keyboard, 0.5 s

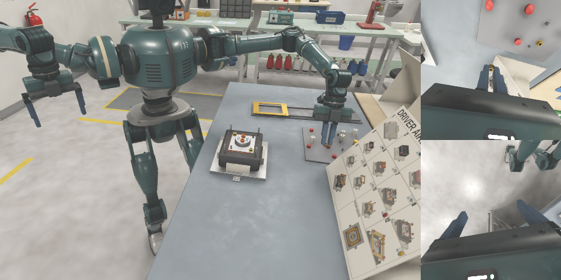R -426 369 671, 0 100 0, 79 0 61, 110. L 400 504 749, -6 95 -32, 99 0 -17, 10. Base. Camera 604, 0 56 83, 100 -1 0

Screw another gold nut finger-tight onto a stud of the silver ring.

L> a129 r27 s1 e27 l1 x10
